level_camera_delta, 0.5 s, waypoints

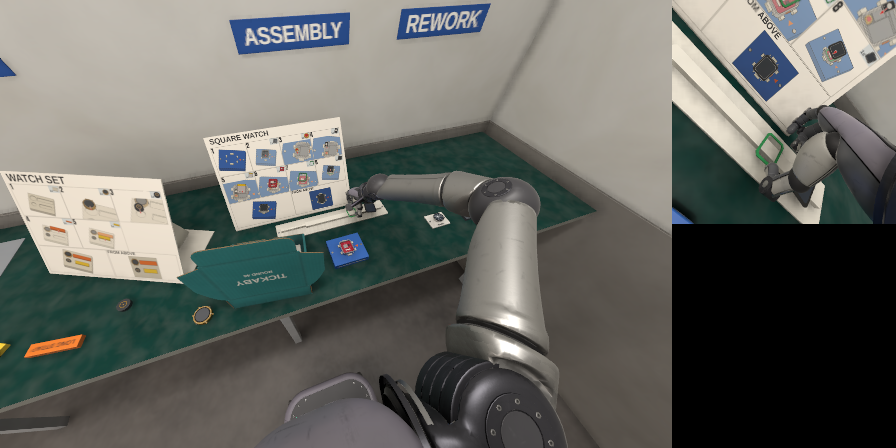R 57 580 534, -7 100 -4, -37 1 93, 30, tips 12 10 91, 13 69 91, 6 37 62, -8 34 55. Base. Head -19 51. Camera 615, 0 78 63, 100 0 0

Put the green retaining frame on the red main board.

R499523505500502500501t500501500i500500500m500500500r500500500 B500500500
